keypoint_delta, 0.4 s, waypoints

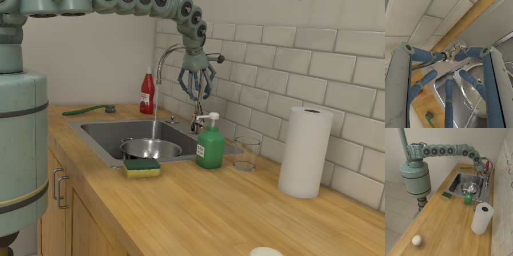R 46 219 1368, 17 82 54, -85 40 -34, 45, tips 0 -30 191, 26 -8 191, 16 22 191, -17 24 191, -28 -9 191. Camera 571, 2 25 97, 100 -10 0

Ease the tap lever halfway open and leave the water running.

R487468482541501473492504502t500491500i510497500m506509501r495507501l492497500
